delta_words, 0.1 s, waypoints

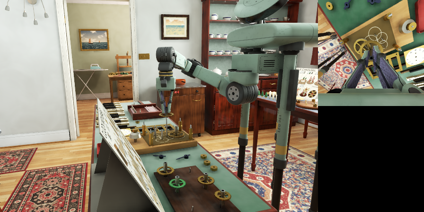R 29 244 1042, 0 100 0, -99 0 16, 10. Base. Camera 415, 0 22 98, 100 2 0

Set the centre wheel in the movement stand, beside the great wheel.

R down 3 ccw 1 close 10 B500500500
